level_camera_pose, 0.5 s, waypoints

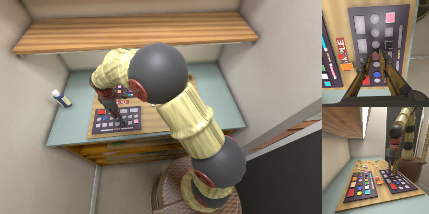R -250 712 418, 0 100 1, 10 1 -99, 23. Camera 776, 0 84 55, 100 0 0
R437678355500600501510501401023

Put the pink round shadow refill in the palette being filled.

R436679354500600501510501401017
